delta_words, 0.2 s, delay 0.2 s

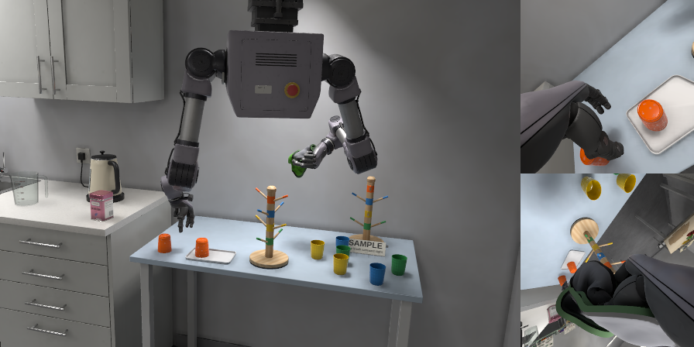R 162 379 1924, -99 14 8, 3 63 -78, 4, tips 15 31 124, 21 50 126, 5 49 126, -12 43 55, -28 41 51. L -292 649 1831, -1 100 -7, -28 -7 -96, 64, tips 15 -7 124, 24 -86 125, 5 -86 125, -11 -40 66, -27 -37 59. Base. Camera 1568, 1 22 98, 100 -3 0

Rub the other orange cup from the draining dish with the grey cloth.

R right 0 close 4t501511497i499492497m500492495r500500500l500500500 L right 65 down 3 near 21 tipnear 2 cw 8 tipleft 1 open 1t500500500m500500500r500500500l500500500
